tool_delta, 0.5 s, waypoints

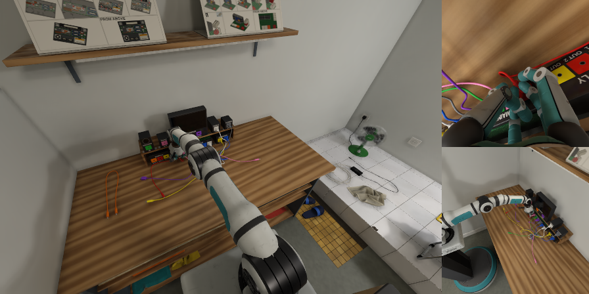R -279 828 798, -12 96 24, -41 -27 87, 21, tips 0 28 101, 21 -7 146, 10 9 147, -10 10 147, -21 -8 147. Base. Camera 866, 0 68 73, 100 0 0

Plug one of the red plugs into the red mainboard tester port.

R501499499500500500485t500500500i500500500m492499497r508499497l499501500 B500500500
